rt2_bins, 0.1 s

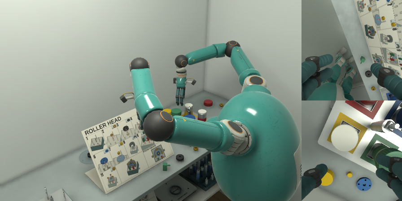R 440 -282 169, -2 1 -100, -21 98 1, 74, tips 0 -46 145, 12 45 146, -12 45 146. L 376 266 342, 0 1 -100, 72 -69 0, 56, tips 0 37 145, 12 -36 146, -12 -36 146. Base. Camera -179 1151 979, 44 -77 -46, -88 -48 -4

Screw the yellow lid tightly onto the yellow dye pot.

0 142 119 119 127 128 126 105 128 128 128 128 128 128 128 128 128 128 128 128 128 128 128 141 128 128 128 128 128 128 128 128 128 128 128 128
